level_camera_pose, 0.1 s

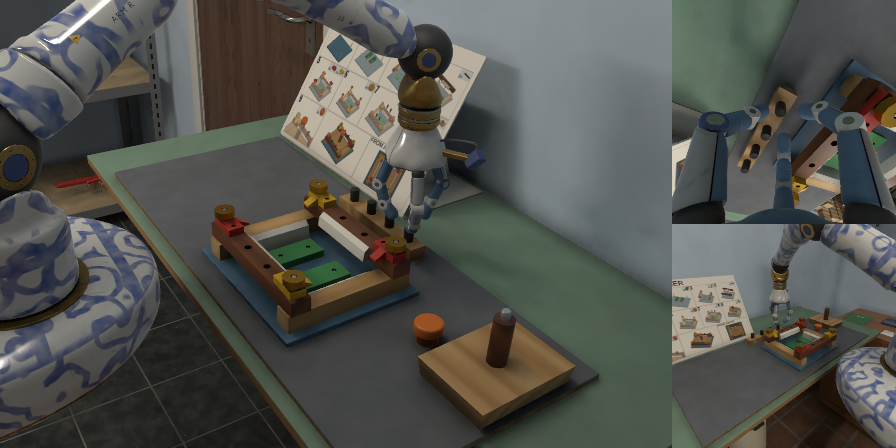R 130 531 924, 1 100 -1, -85 0 -52, 39, tips 0 -28 146, 24 13 146, -24 13 147. Base. Camera 609, 2 51 86, 100 -3 0
R533633481501600499415500448039t500500500i500500500m500500500 B500500500

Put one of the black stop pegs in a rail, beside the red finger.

hold
